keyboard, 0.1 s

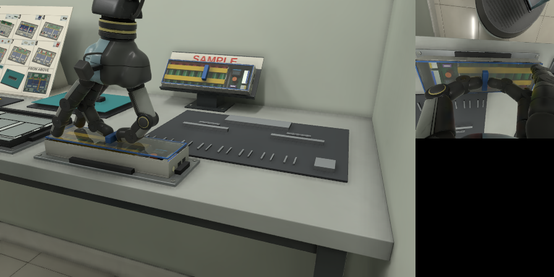R -164 224 610, -10 99 4, -93 -11 35, 9, tips 0 -16 157, 30 103 172, 0 16 159, -30 102 172. Base. Camera 269, 1 34 94, 100 -2 0

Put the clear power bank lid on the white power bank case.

> f2 w1 x9
